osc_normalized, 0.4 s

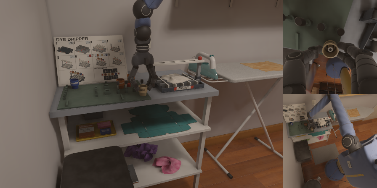R 276 -878 56, 0 0 -100, -100 -5 0, 39, tips 0 -31 177, 15 30 178, -15 29 178. Base. Camera 619 -34 402, -34 -86 -39, -93 37 0

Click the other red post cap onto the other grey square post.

[0.000, 0.000, 0.000, 0.000, 0.000, 0.000, 0.35, 0.000, -0.036, 0.002, 0.000, 0.034, 0.002, 0.000, 0.034, 0.001, 0.000, 0.000, 0.000]
